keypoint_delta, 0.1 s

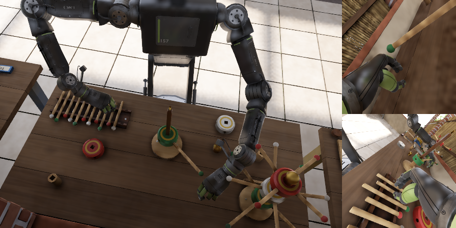R -239 1002 635, 17 98 -4, 97 -18 -17, 14, tips 15 32 124, 24 61 125, 7 62 125, -10 40 66, -21 39 60. L 191 1015 261, -13 95 -28, 81 26 52, 30, tips 15 -24 124, 23 -70 126, 6 -69 125, -10 -40 66, -21 -39 60. Base. Camera 1073, 4 85 52, 100 -5 0

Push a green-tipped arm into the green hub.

R500500500t500500500i500499500m500500500r500500500l500500500 L484508488506498492512503498t500500500m500500500r500500500l500500499 B500500500
